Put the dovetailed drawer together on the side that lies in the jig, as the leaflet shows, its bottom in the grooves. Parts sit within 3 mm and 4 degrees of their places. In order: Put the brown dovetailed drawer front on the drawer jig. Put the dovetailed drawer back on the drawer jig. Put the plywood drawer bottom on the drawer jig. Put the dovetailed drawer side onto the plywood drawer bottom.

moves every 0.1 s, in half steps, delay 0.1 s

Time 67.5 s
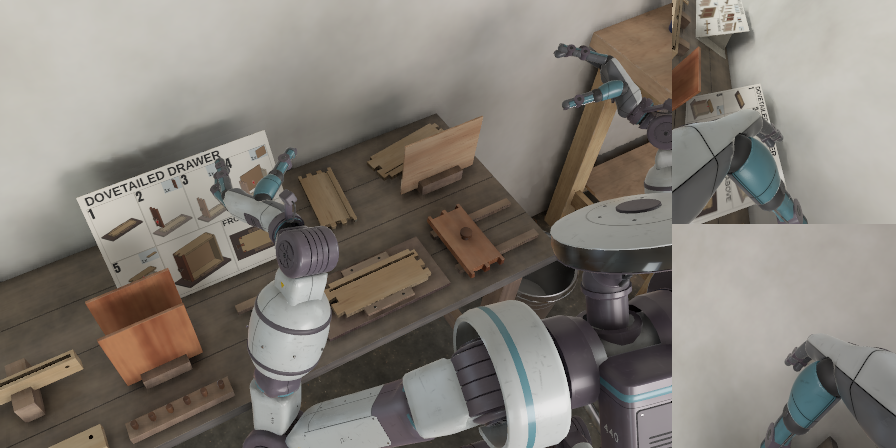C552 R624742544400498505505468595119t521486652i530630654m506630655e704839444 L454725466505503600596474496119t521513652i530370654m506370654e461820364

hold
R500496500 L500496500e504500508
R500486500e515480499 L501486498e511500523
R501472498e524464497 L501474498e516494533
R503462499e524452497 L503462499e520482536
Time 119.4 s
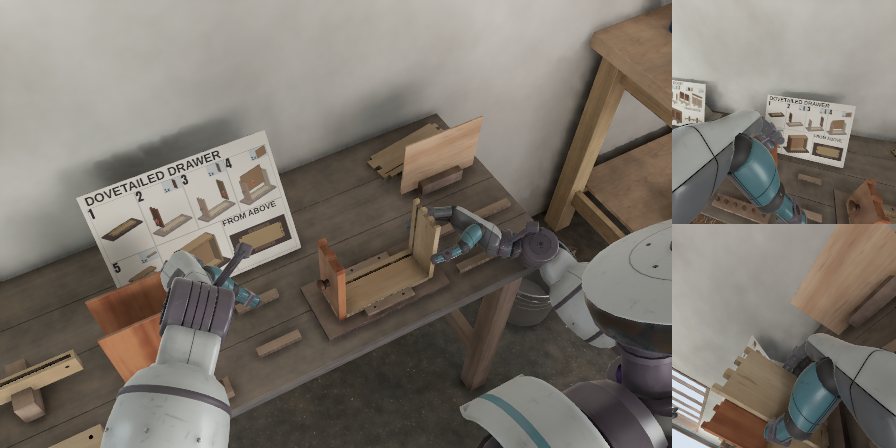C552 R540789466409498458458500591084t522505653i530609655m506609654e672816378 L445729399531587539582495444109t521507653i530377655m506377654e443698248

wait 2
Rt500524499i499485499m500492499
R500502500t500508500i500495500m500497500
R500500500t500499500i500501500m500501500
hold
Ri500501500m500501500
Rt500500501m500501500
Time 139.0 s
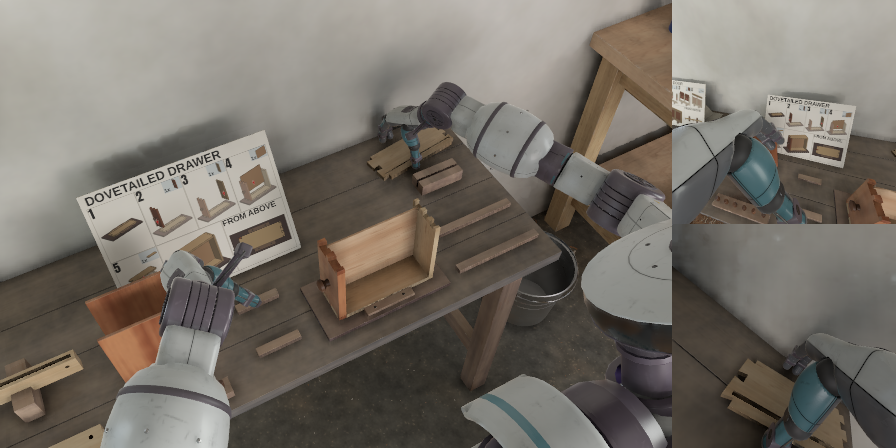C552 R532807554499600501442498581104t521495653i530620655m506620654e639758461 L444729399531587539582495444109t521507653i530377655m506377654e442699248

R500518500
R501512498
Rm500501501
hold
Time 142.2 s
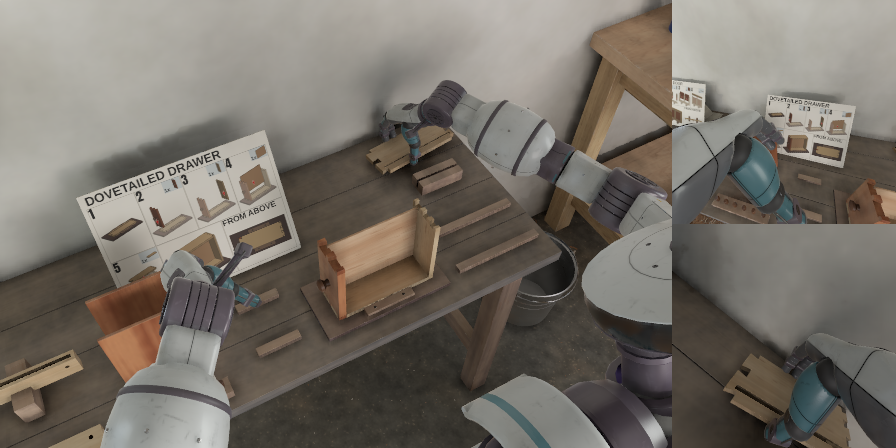C552 R532804554499600502443498582084t521505653i530609655m506609654e640756462 L445729399531587539582495444109t521507653i530377655m506377654e442699248

R500450500
R500472500
R500488500
R500498500
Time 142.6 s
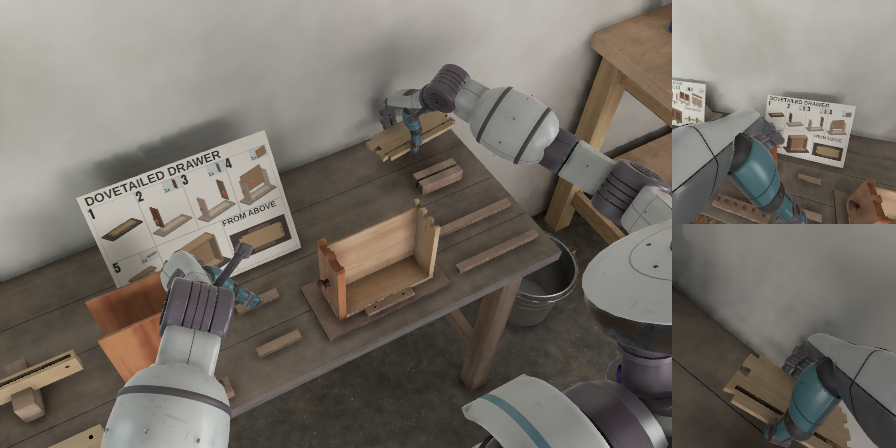C552 R532792554499600502443497582084t521505653i530609655m506609654e640753463 L445729399531587539582495444109t521507653i530377655m506377654e442699248

hold
R501498498503498499500 L502498501
R504488490508496502500 L514492511
R509478482512494507500 L531486526499500497500
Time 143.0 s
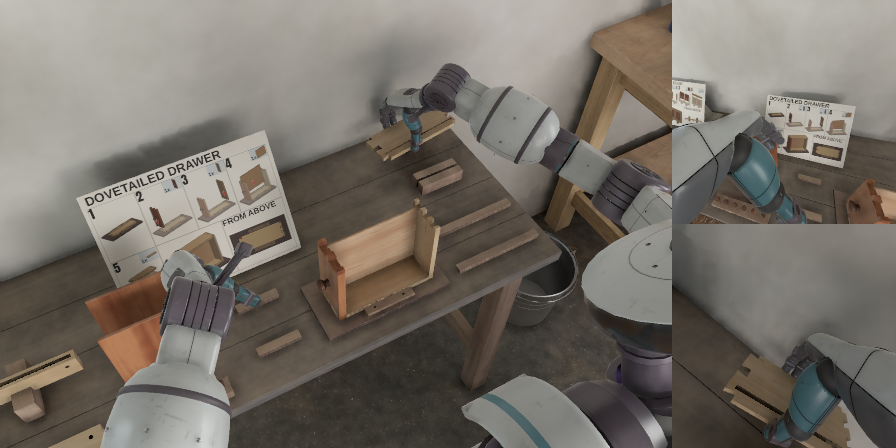C552 R532792554499600504442496581084t521505653i530609655m506609654e640753463 L445728400531587539583495444109t521507653i530377655m506377654e442699248

R519466465519488511500e576516490 L550484545495506490500
R530460448524484515500t500533498m501488499e602520483 L562484559490514482500
R536454433526484518500e613522473 L572486567489516477500
R537450424526482518500 L572488570488516474500
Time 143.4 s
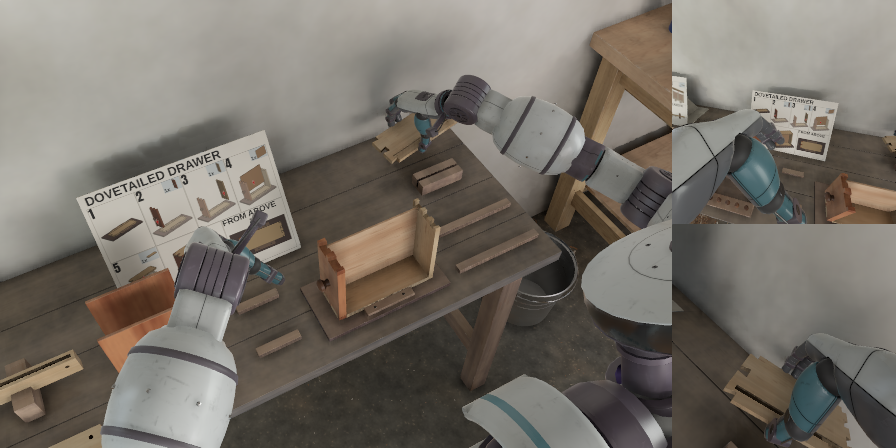C552 R536784546489598519436478574084t521505653i530608655m506609654e656756461 L457725410542585532578485439109t521507653i530377655m506377654e436700261

R539448416527482517500 L573490568488518474500
R541450413527482517500 L575492569488518474500
R543450414528482519500 L575492569488516474500
R543450414528482519500 L578494569490516475500e485506608
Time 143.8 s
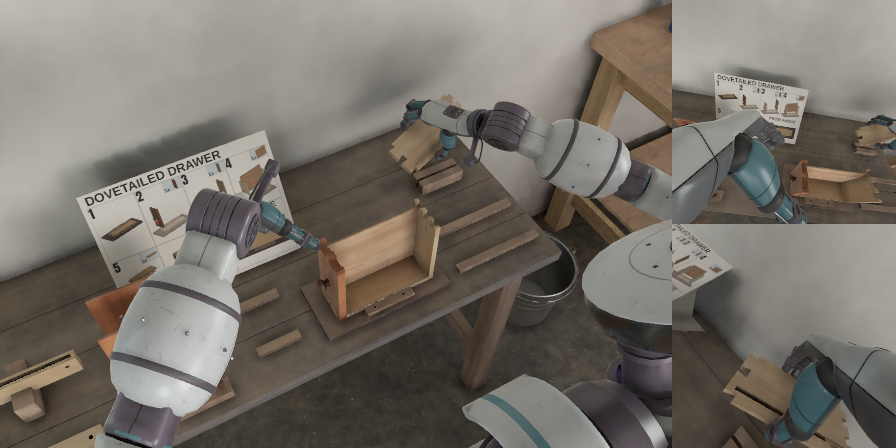C552 R544772528473589537432455558084t520504653i530608655m506609655e679760452 L474723424561577518565464433109t521507653i530377655m506377654e429703284

R543452414526482518500t503533498i499481499e597498452 L578496568491516476500e490504604
R542452416527482517500 L576496567490516478500e496508606
R543450418529482518500 L576496567490516475500e503510607
R542458420529482518500 L578502568490516475500e506514605
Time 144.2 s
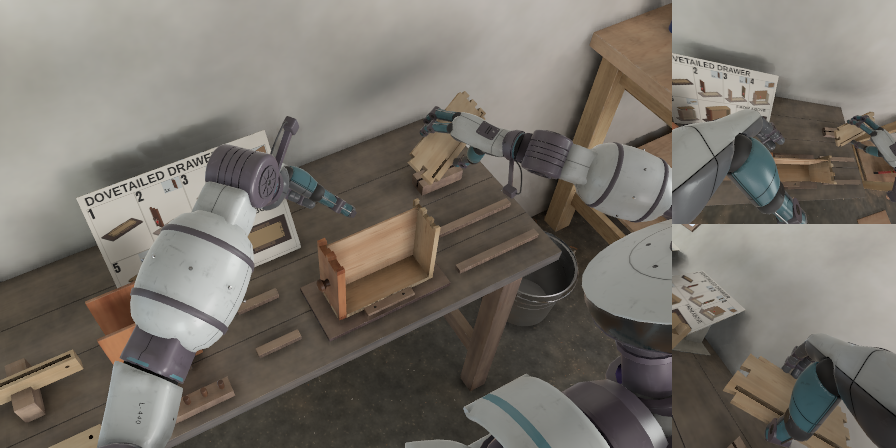C552 R553761510456575550433436537084t521504653i530608655m506609655e700761441 L491721438575566504548448429109t521507653i530377655m506377654e427704308

R540458423528482519500 L578500568491516476500
R539464425526482518500 L579502567491516476500
R538462430529482518500 L580500565491516476500
R536466433529482518500 L580502565491514476500e527520601
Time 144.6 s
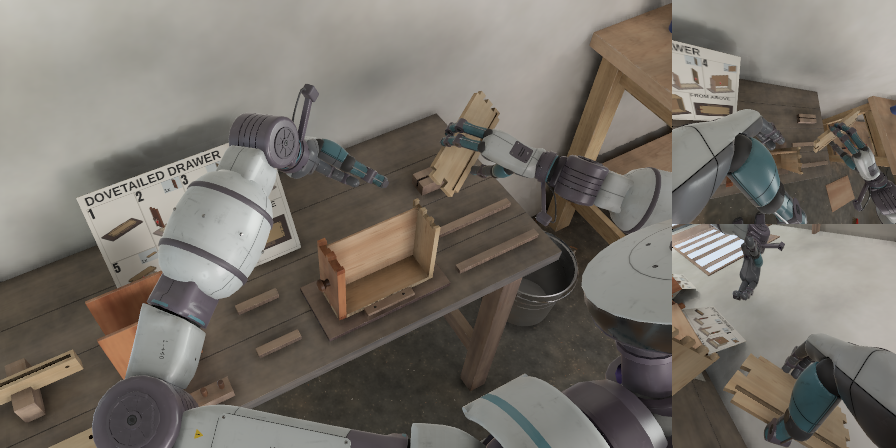C552 R561752494441557557439422514084t522504653i530608655m506609655e715763427 L509721452586550489529436429109t521507653i530377655m506377654e430708331

R533468438529482518500 L583504564490514478500e533520600
R533470443529484518500 L583504564490516478500e538526598
R531474449531484519500 L584506563491516476500e544530597
R531478453531484519500 L585508561493516477500e549532593
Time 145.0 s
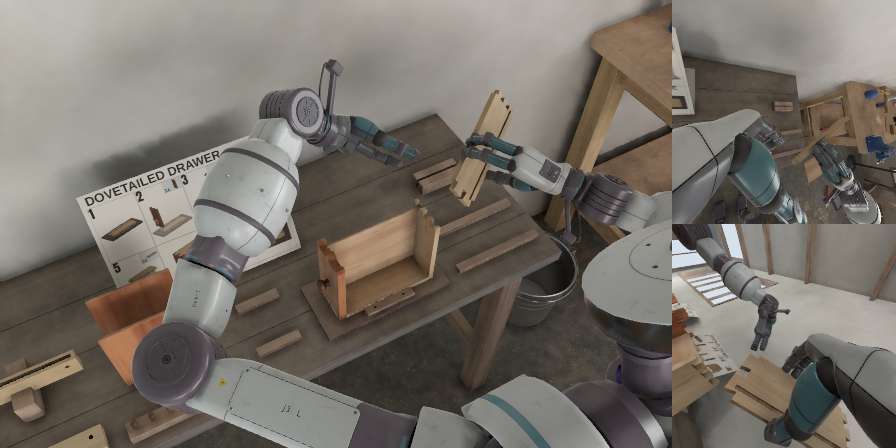C552 R567744480427535559449415489084t522504653i530608655m506609655e723770411 L527720465591534474508427432109t521507653i530377655m506377654e437713353

R528478458529482518500 L587506558493514477500e554532589
R526480462529482518500 L589506554492514479500e558532585
R523484467531484519500 L590508548493512481500e558528578
R520486470529484518500t500534497 L588510540495508485500e552522565
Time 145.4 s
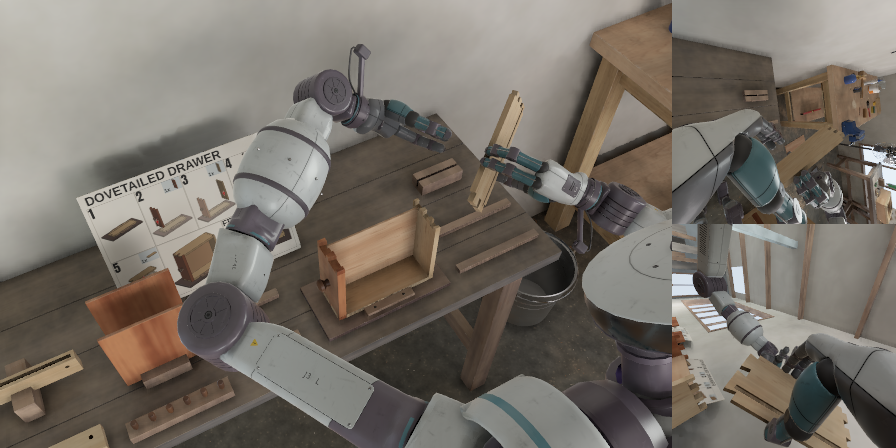C552 R573738470417512554463414463084t522504653i530608655m506609655e723778398 L546721476591517462488423437109t521507653i530377655m506377654e449720373

R517488475530484516500 L573506523e535514542
R517488480528484515500 L553502505501500498500
R515490479520488512500 L528502496
R513488482512492507500
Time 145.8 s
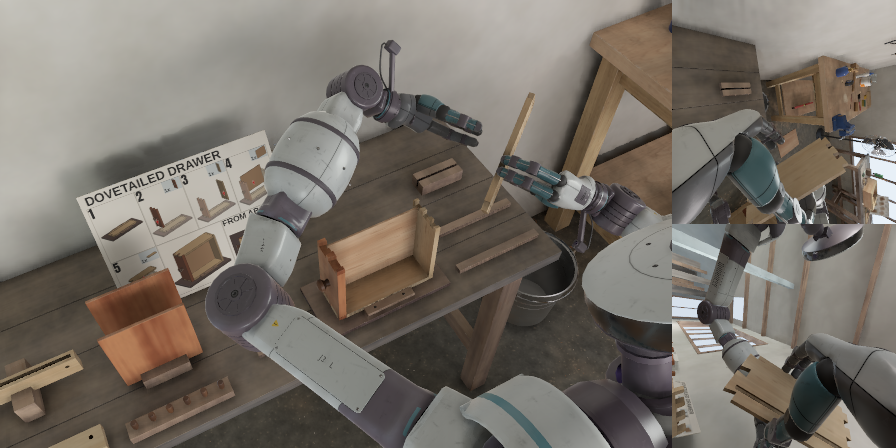C552 R576735464411492545478421443084t522504653i530608655m506609655e720785393 L561722480590512459482423439109t521507653i530377655m506377654e458723384

R506494490
hold
R502500501
R502500501502500501500
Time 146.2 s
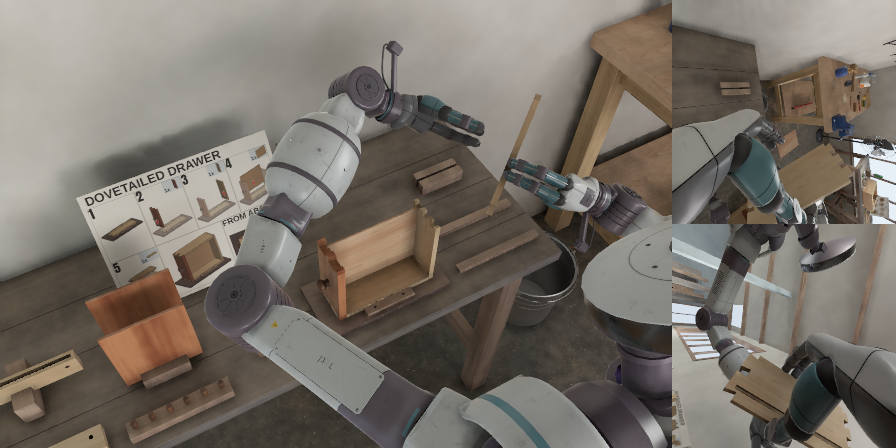C552 R577733462410489543481423440084t522504653i530608655m506609655e720785392 L561722480591512459482423438109t521507653i530377655m506377654e458723384

hold
hold
L517506492500502500500t500498500m500502500
L535512484500504500500t500499500m500501500
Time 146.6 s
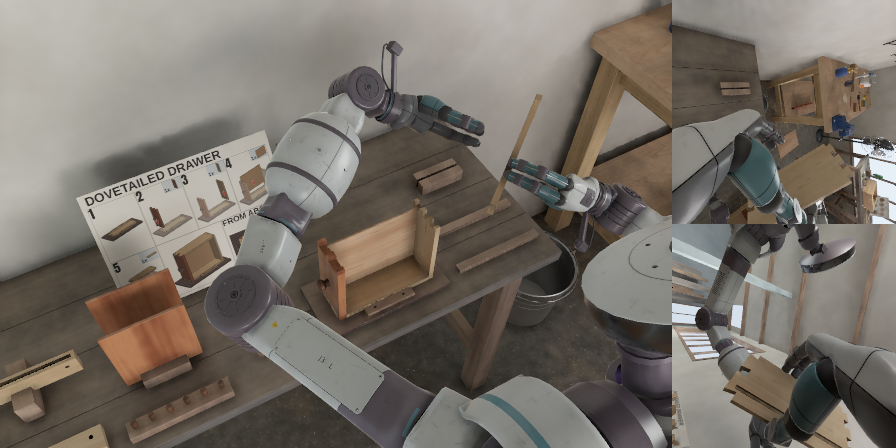C552 R578733462410488543481423439084t522504653i530608655m506609655e719786392 L561722480591512459482423438109t521507653i530377655m506377654e458723384

L549516478498504499500t500495501i500502500m500503500
L550516476t500499500i500500499m500501501
R500498500 L543512479500502500500t500501500i500500499
L534506483t500496500i500502500m500502500
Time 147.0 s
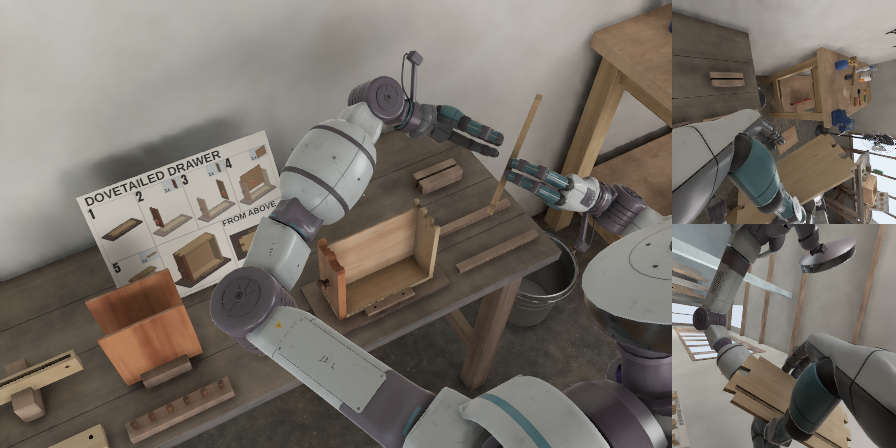C552 R578733462410488543481423439084t522504653i530608655m506609655e719786392 L571726475590511457481423440104t521504654i530378655m506379655e459726384

L530504485t500500499i500502500m500501500e502496501
L526504488t500497501i500503501
L516500493t500503500i499500500m500499500
L505502496i500499500
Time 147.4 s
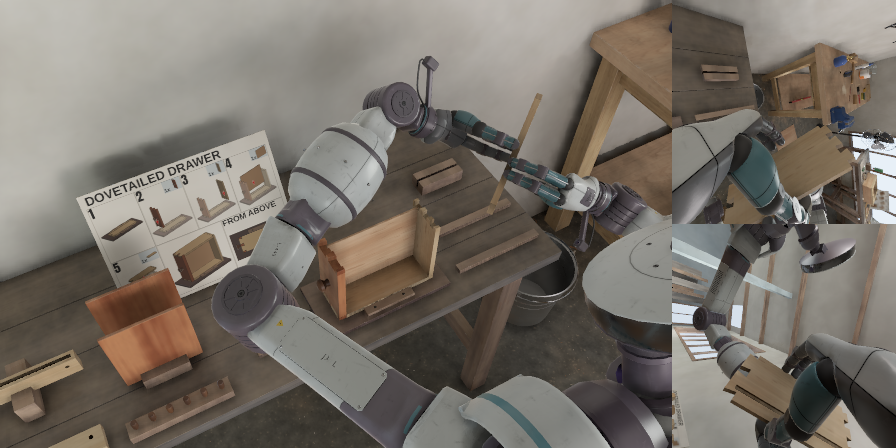C552 R578733462410488543481423439084t522504653i530608655m506609655e719785392 L577726472589511457480423439102t521502654i530381655m506380655e460726385

hold
hold
L500500500i500501500m500502500
L503500499t500496500i500505500m500505500
Lt500493500i500508500m500508500
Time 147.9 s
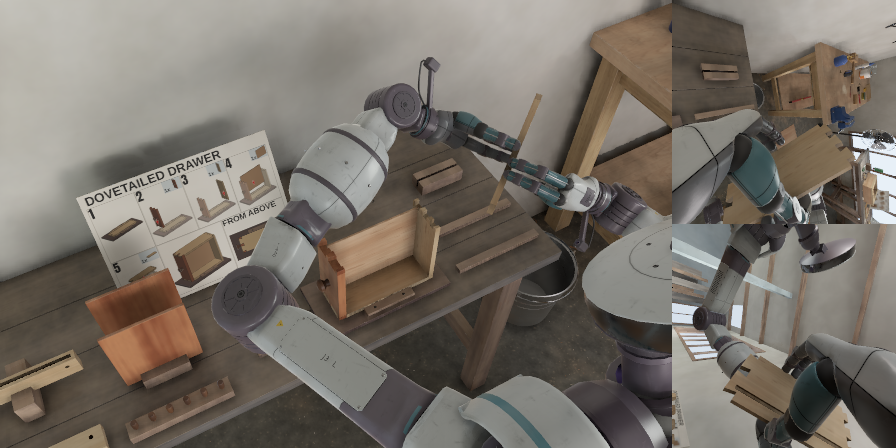C552 R578733462410488543481423439084t522504653i530608655m506609655e719786392 L577726472589511457480423439104t521504654i530380655m506380655e460726385

Lt500490500i500509500m500510500
Lt500490500i500510500m500510500
Lt500491500i500499500m500499500
Li500505500m500503499
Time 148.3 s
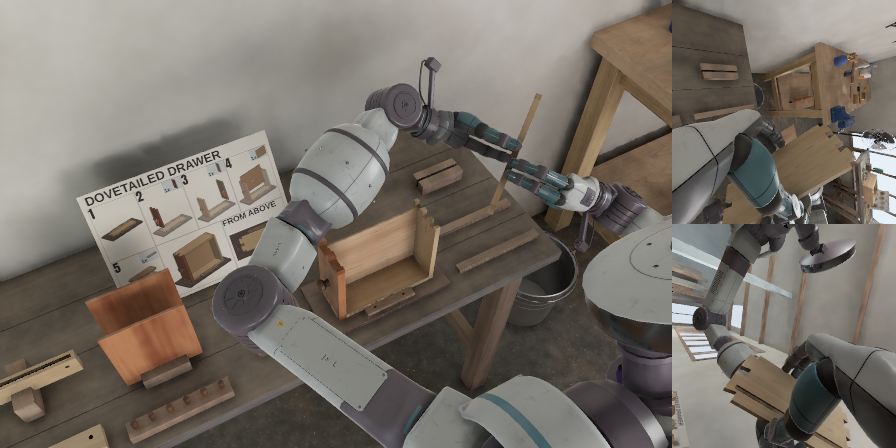C552 R578733462410488542481423439084t522505653i530608655m506609655e719785392 L577726472589511457480423439087t521496654i530389655m506389655e460726385

Lt501480500i500513500m500507499
Lt501471499i499522500m500513499
Li499520500
Lt502469498i499522499m500513499
Li500521499
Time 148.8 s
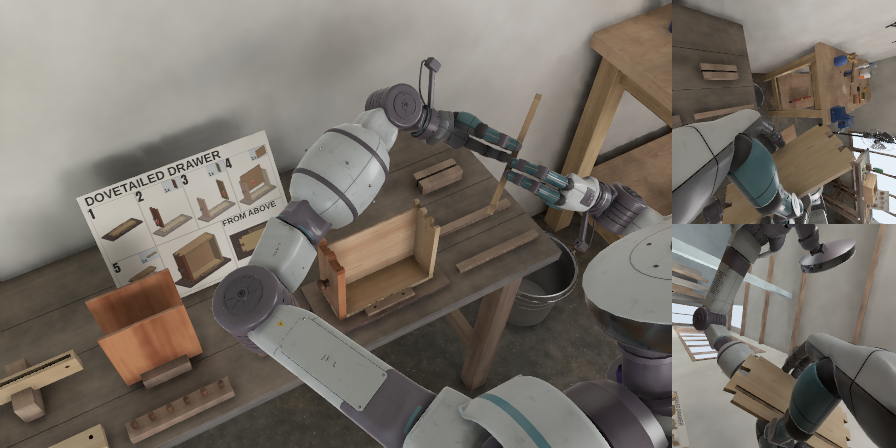C552 R578733462410488542481423439084t522505653i530608655m506609655e719785392 L577726472589511457480423439084t521494654i530390655m506389654e460726385

Rt499533497i500481499
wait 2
Rt500517500i500490500m500494499
R503500499t501500500i499500500m500499500
Ri500501500m500501500
Rt500499500
Ri500501500m500501500
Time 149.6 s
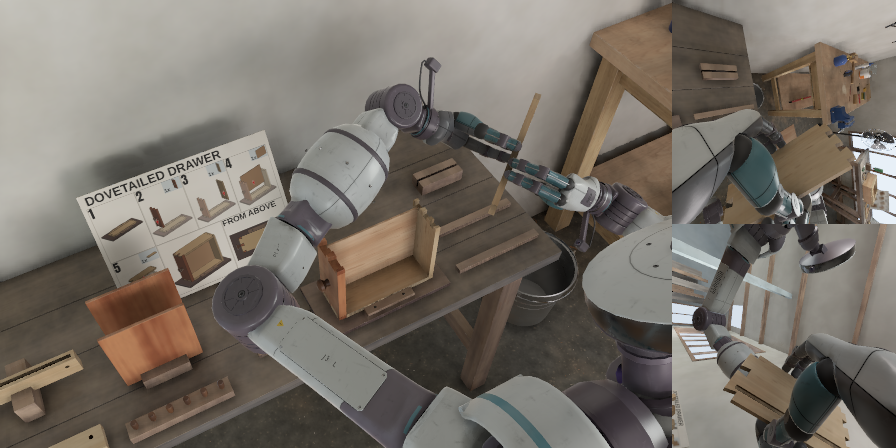C552 R578733462410488542481423439088t522502653i530610655m506611655e719785392 L577726472589511457480423439084t521494654i530390655m506390654e460727385

Rt499500500m500501500
Rt500496500i500505500m500505500
Rt500492500i500509500m500508500
Rt500491500i500511500m500510500
R504502498t500495500m500507500 L500500500
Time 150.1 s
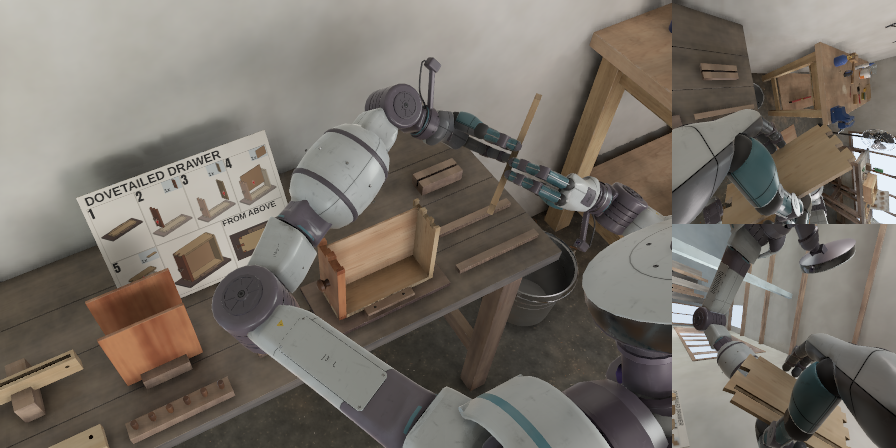C552 R578733462410488543481423439098t521497653i530616655m506616655e719785392 L577726472589511457480423439084t521494654i530390655m506390654e460726385

R521504489
R543506479498500499500
R565506470497500498500 L498498496503500507500
R573508465494498494500 L493494496507500516500
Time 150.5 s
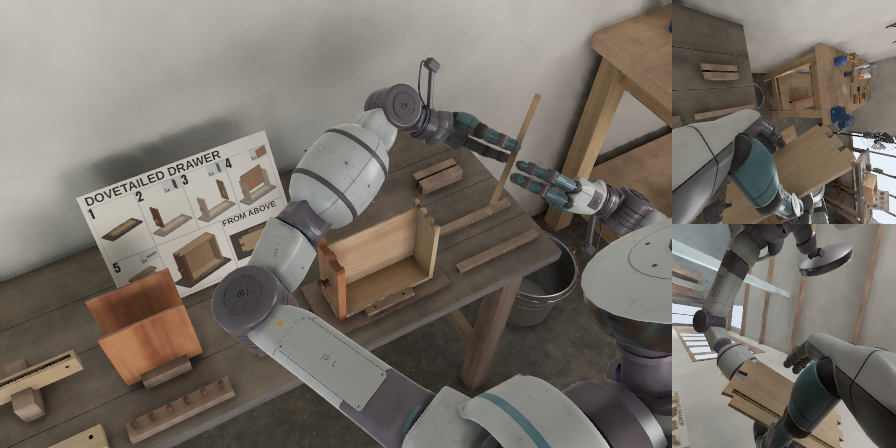C552 R583734460410489543481423439110t521492653i530623655m506623655e723784387 L577727472589511457480423439084t521494654i530390655m506390654e460726385

R555510475484492488500 L482492491510500522500
R531514491475490483500 L470494488513500529500
R515518502473488479500 L458496488513500532500
R509520505471488478500 L450498486515500533500
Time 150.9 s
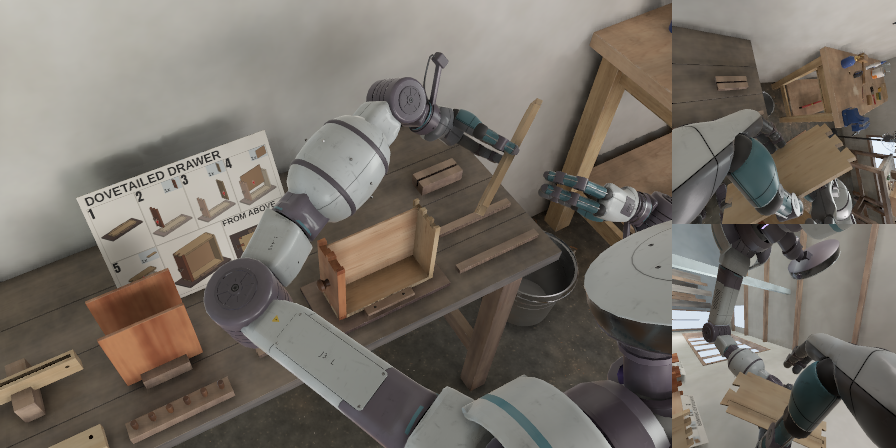C552 R595737455408501539477418448110t521492653i530623655m506623655e737771379 L573726470587528458492425434084t521494654i530390655m506390654e457718384

R504518505471488478500 L447498484515500533500e473442474
R503518502471488478500 L444498480515500533500e474442473
R502518501472490476500 L443500479515500533500
R502518501472490476500 L440502480514500534500
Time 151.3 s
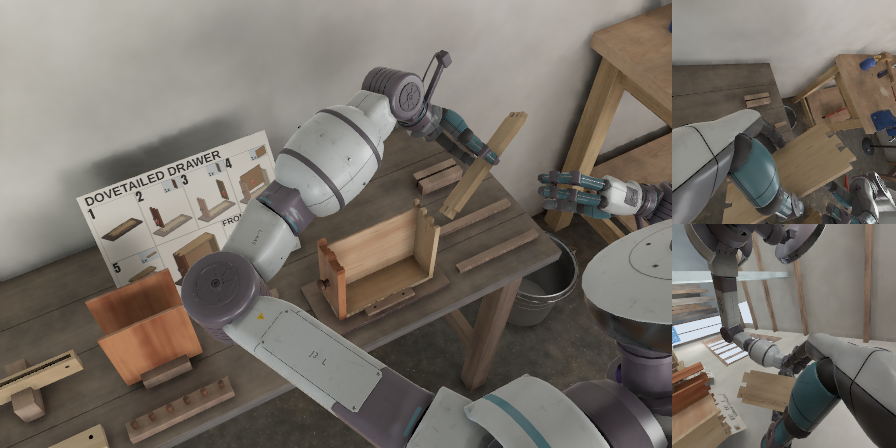C552 R596742455407524528467413463110t521492653i530623655m506623655e746752387 L561727467577552464510434426084t521494654i530390655m506390654e451706378

R499514502471488478500 L440504480514500534500
R497514501471488478500 L440506480515500533500
R498512499472490476500 L438512479512500533500e478466463
R498508499474490477500 L440510480514500534500e481464465
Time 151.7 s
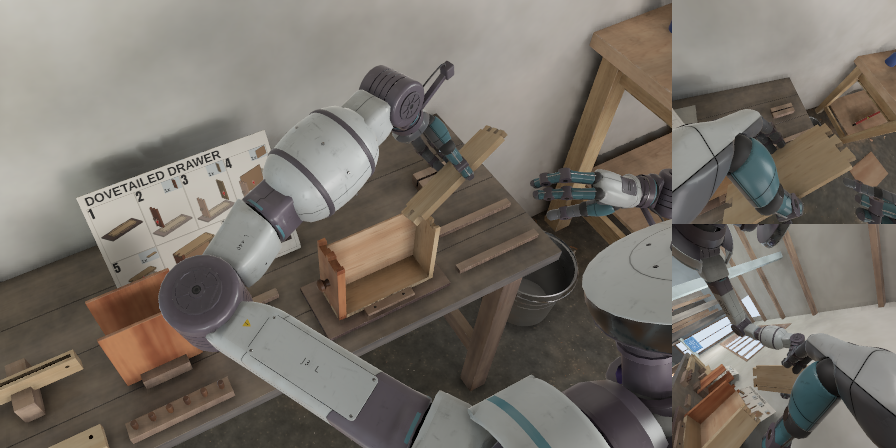C552 R596747455411544513454414479110t521492653i530623655m506623655e750732397 L548730463562573471525447419084t521494654i530390655m506390654e446699370

R498504499478492482500 L441514478514500534500e481468462
R497502501485494486500 L444518477515500533500
R499502502493496493500 L445524478513500532500
L447528479514500534500
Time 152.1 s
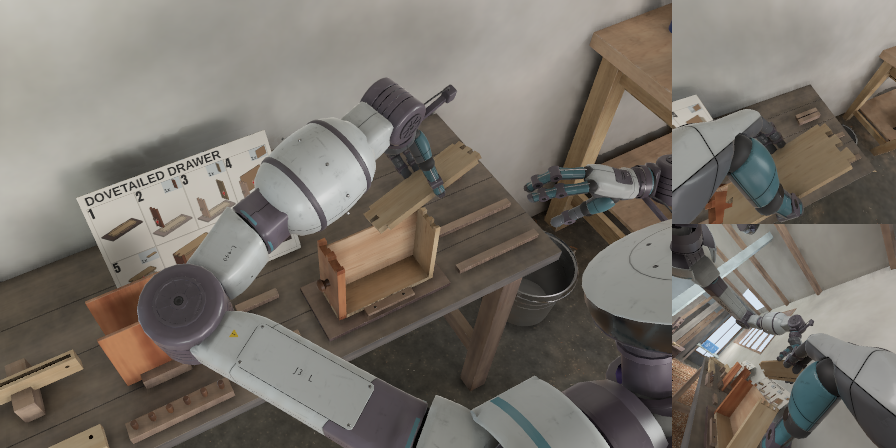C552 R596749454418557499444418490110t521492653i530623655m506623655e749719405 L534734459542589481537464414084t521494654i530390655m506390654e441692362

L450534481514500534500
L455540482514500534500
L461548483513500532500e493502484
L469556486512500531500e497504493
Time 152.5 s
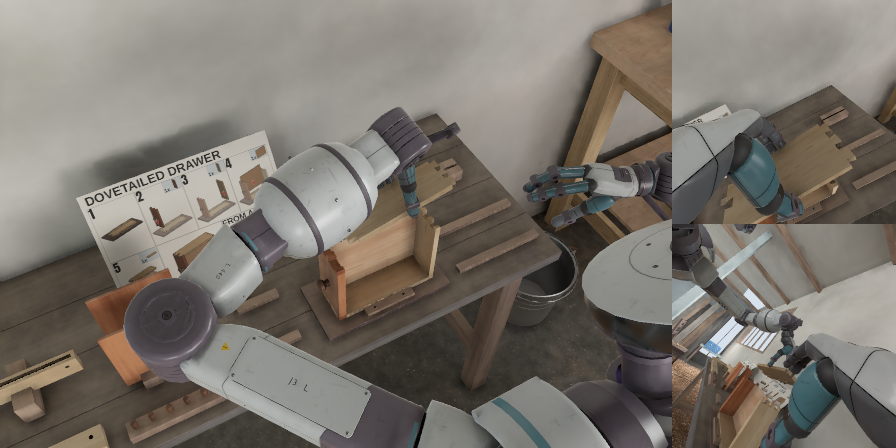C552 R596749454418557498443418490110t521492653i530623655m506623655e749718405 L521741456519598492543484411084t521494654i530390655m506390654e439692356

L480556490510500525500e498510499
R500500500 L491548495509500520500
L499528497
L503510499500500504500
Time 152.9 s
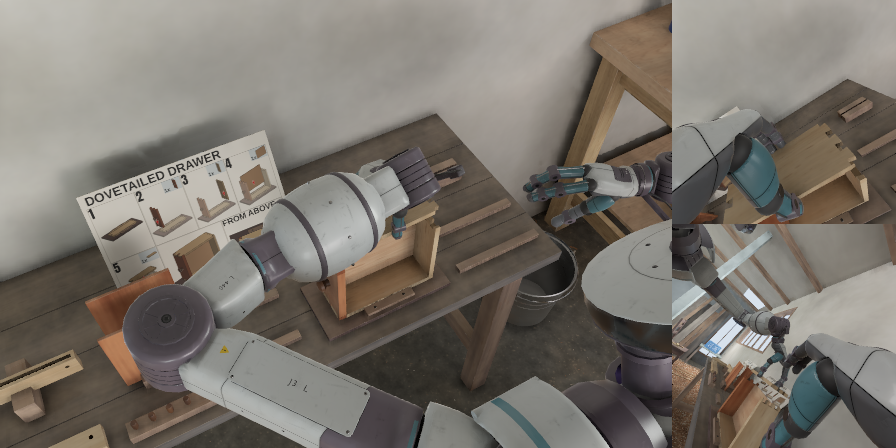C552 R596749454418557498443418490110t521492653i530623655m506623655e749718405 L516753454500600501545500411084t521494654i530390655m506390654e438694355

hold
hold
L502510497
L503520495499502502500
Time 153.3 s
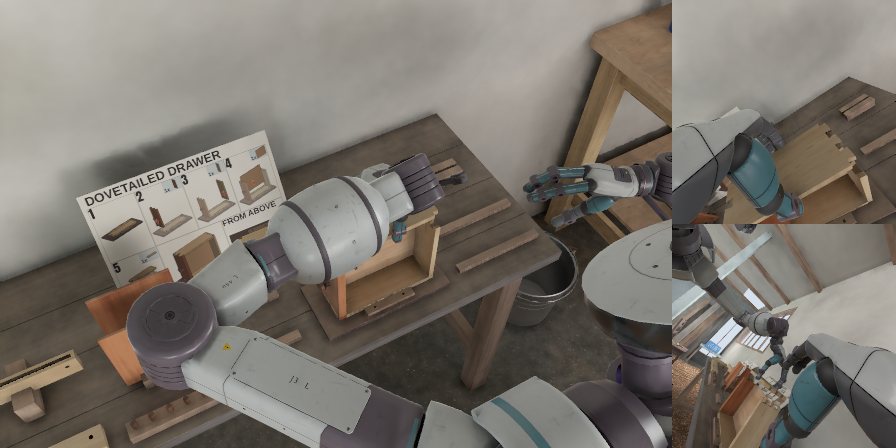C552 R596749454418557498443418490110t521492653i530623655m506623655e749718405 L516754454499600501545501411084t522494654i530390655m506390654e438694356

L504524493
L506522494
hold
L501504498
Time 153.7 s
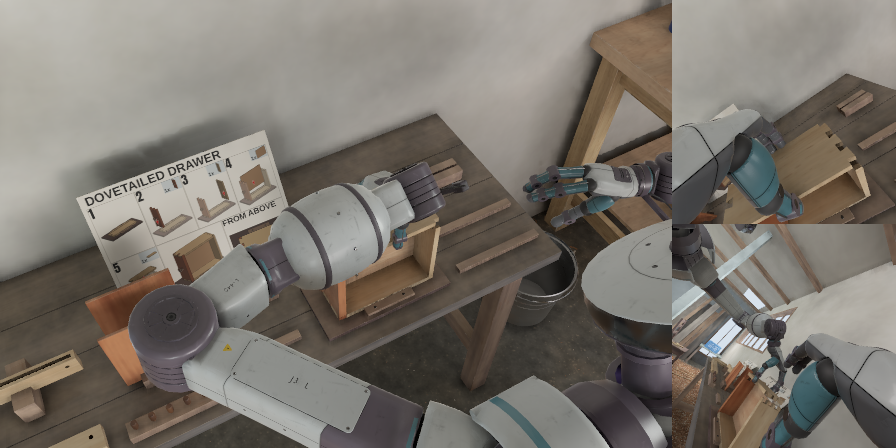C552 R596749454418557498443418490110t521492653i530623655m506623655e749718405 L517759453498600500544501410084t522494654i530390655m506390654e438697357

hold
hold
L500502500501502503500
L500506500
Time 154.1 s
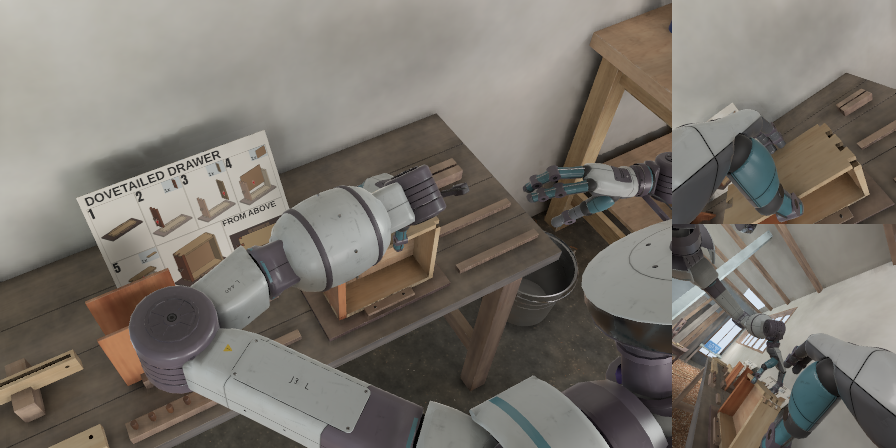C552 R596749454418557498443418490110t521492653i530623655m506623655e749718405 L517759452498600500544501410084t522494654i530390655m506390654e438697357

L502510501
L500510500
L500510500
L500512500
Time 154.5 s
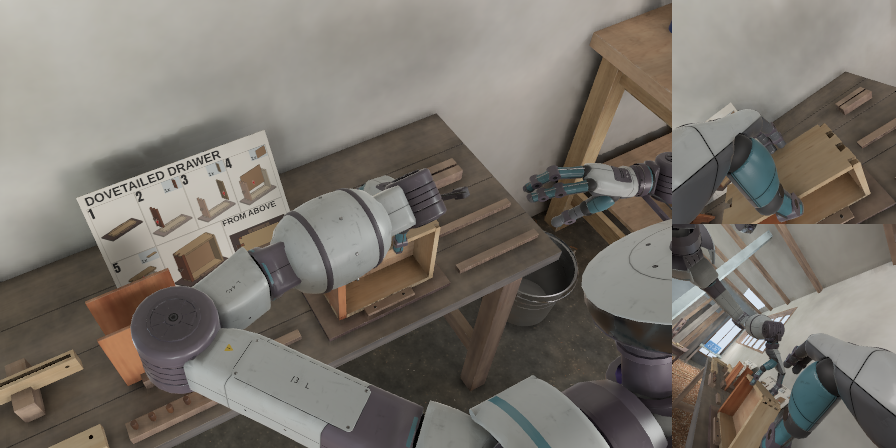C552 R596749454418557498443418490110t521492653i530623655m506623655e749718405 L517762453497600501543502410084t522494654i530390655m506390654e438698357

L500512500e500500500
L500510500t500468497
L500506500
hold
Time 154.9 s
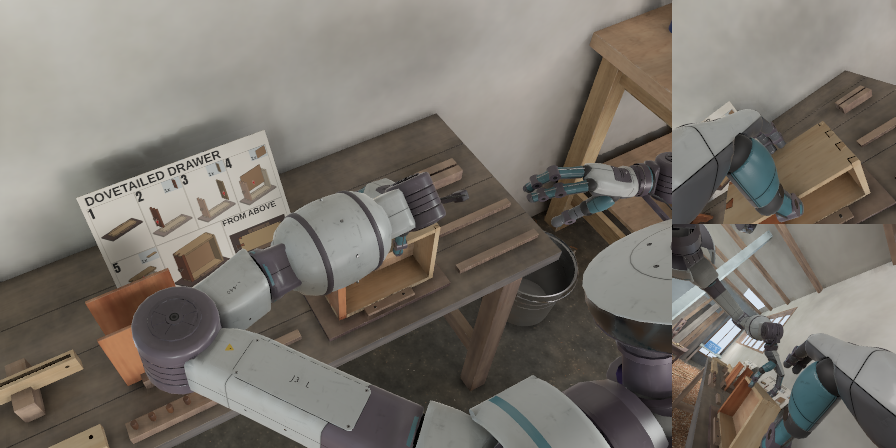C552 R596749454418557498443418490110t521492653i530623655m506623655e749717405 L517763453497600501544502410084t522495654i530391655m506390654e439699357

hold
L500504500t500476499i500515500m500509499
L500502500t500492500i500505500m500503500
Lt500501500i500499500m500499500
hold
Li500499500m500499500
Lt500500501i500499500m500499500
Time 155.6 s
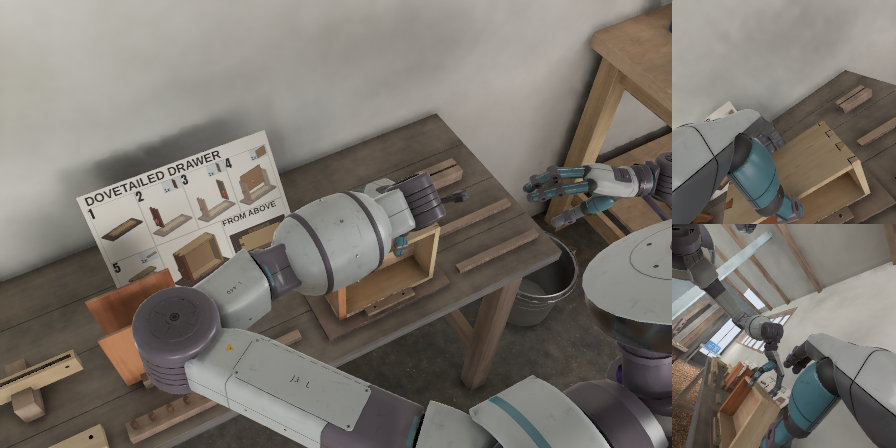C552 R596749454418557498443418490110t521492653i530623655m506623655e749718405 L517764453497600501544502410088t521497653i530389655m506388654e439699357

Lt500502500i500497500m500497500
Lt500506500i500493500m500493500
Lt500509500i500491500m500490500
L500496500t500508500i500492500m500492500
L500480500
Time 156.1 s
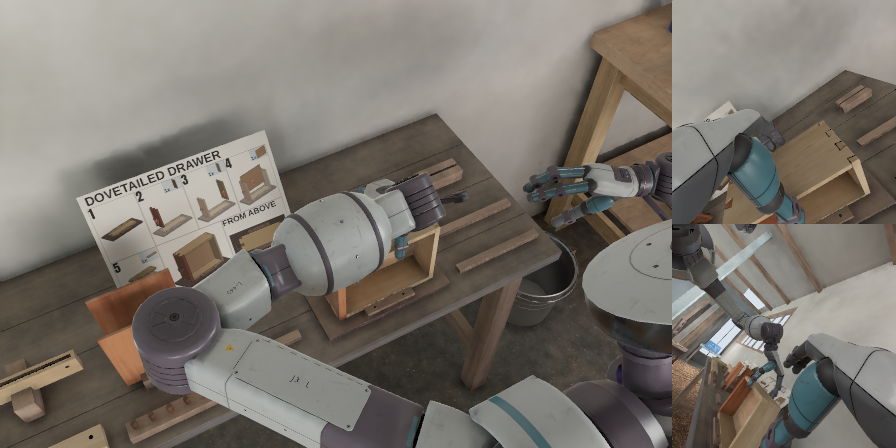C552 R596749454418557498443418490110t521492653i530623655m506623655e749718405 L517764453497600501543502410106t521505654i530379655m506379655e439699357

L498462499
L490442494e495468485
L474434484499498497500e489466468
L451438473e478474440
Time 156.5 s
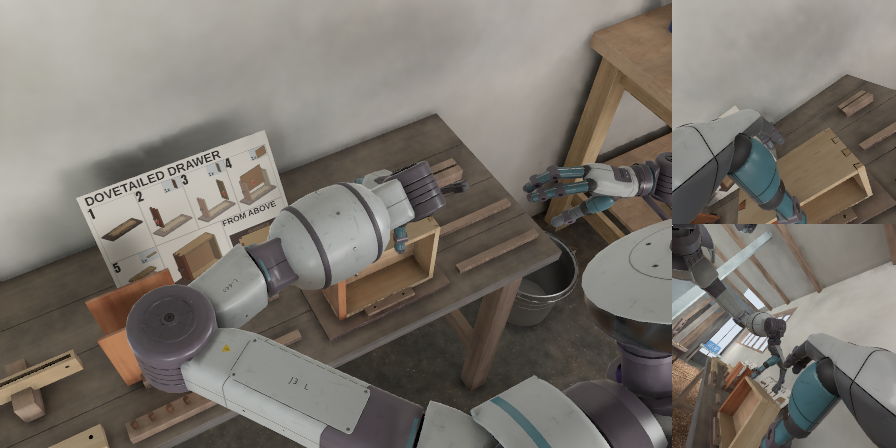C552 R596749454418557498443418490110t521492653i530623655m506623655e749718405 L515754452497600501544502410110t521508654i530377655m506377654e438695356

L430450464499498497500e471480417
L421458461e470488407
L419458460499500497500e476490405
L422462459e481492409
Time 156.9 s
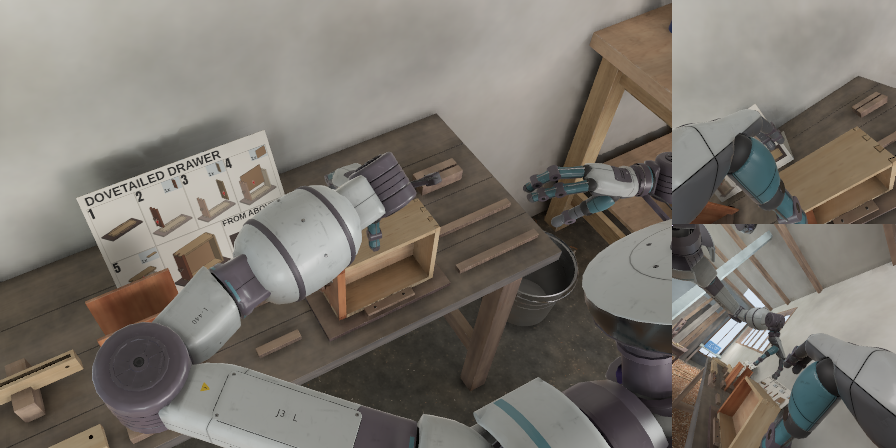C552 R596748454418557498443418490110t521492653i530623655m506623655e749718405 L503744445498600501545501411110t521508654i530377655m506377654e432691339

L422460462500500500500
L426460464501500503500
L430466464
L444472473501502503500
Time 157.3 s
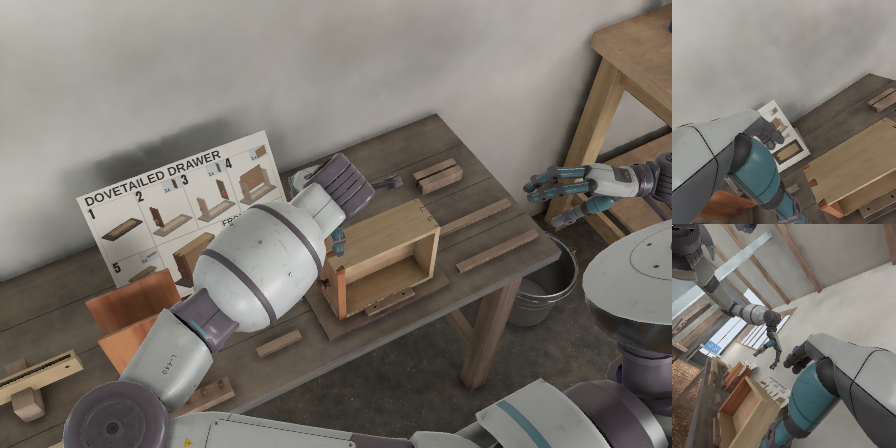C552 R596749454418557498443418490110t521492653i530623655m506623655e749718405 L484735436498600501544501410110t521508654i530377655m506377654e429690320

L460480480
L479488492
L494496499499500502500
hold
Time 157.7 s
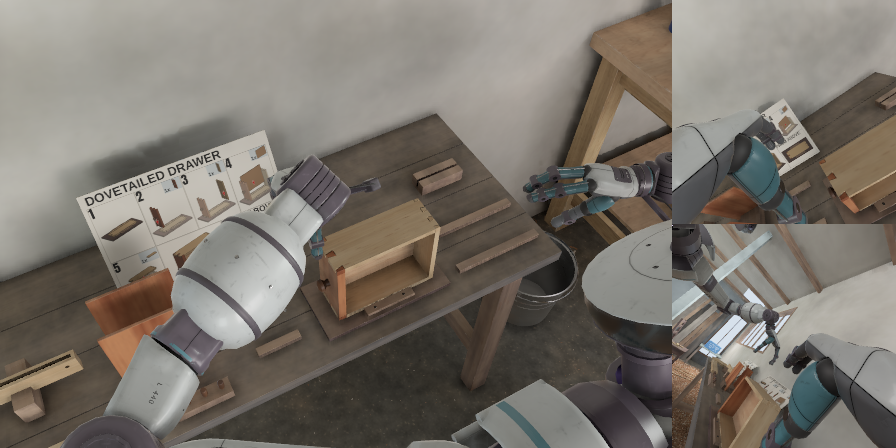C552 R596749454418557498443418490110t521492653i530623655m506623655e749718405 L477731432497600501543502410110t521508654i530377655m506377654e428691310

hold
hold
hold
hold
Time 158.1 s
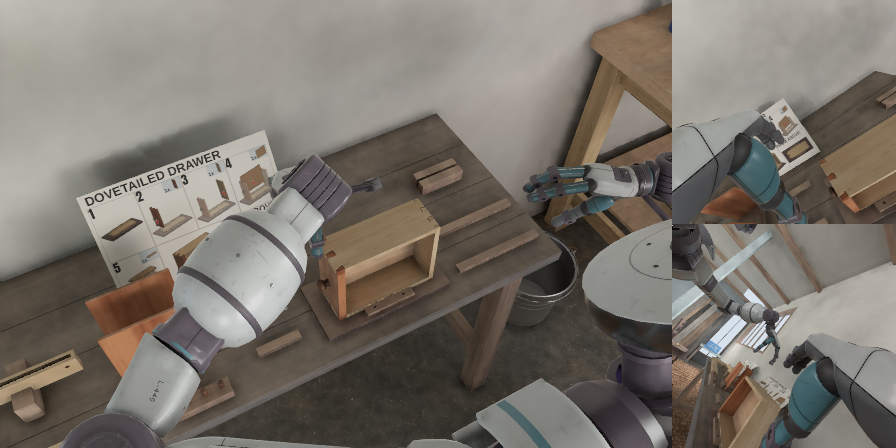C552 R596749454418557498443418490110t521492653i530623655m506623655e749718405 L477732433497600501543502410110t521508654i530377655m506377654e428691311

hold
hold
hold
hold
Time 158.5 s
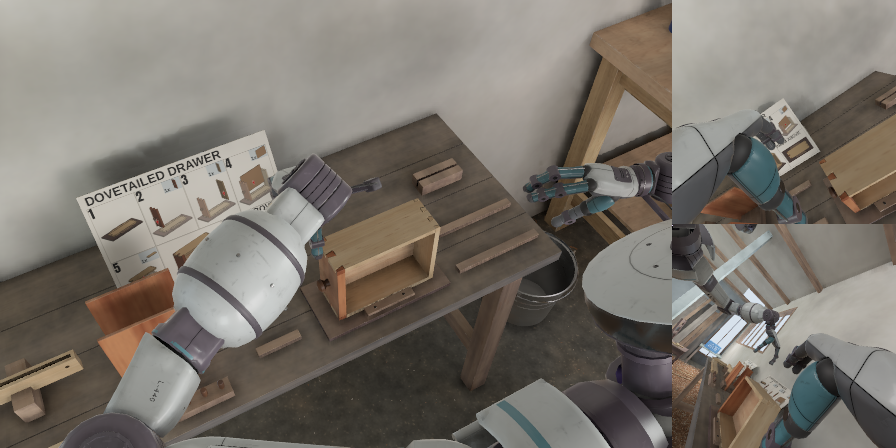C552 R596749454418557498443418490110t521492653i530623655m506623655e749718405 L477732433497600501543502410110t521508654i530377655m506377654e428691311

hold
hold
hold
hold
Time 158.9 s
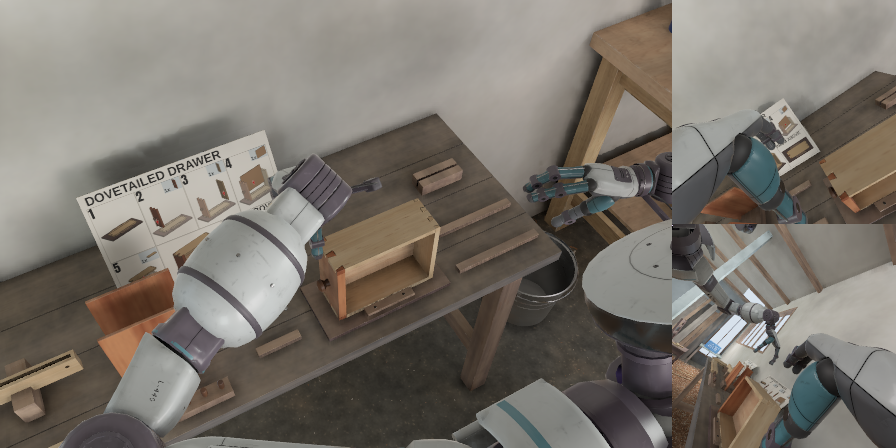C552 R596749454418557498443418490110t521492653i530623655m506623655e749718405 L477732433497600501543502410110t521508654i530377655m506377654e428690311

done
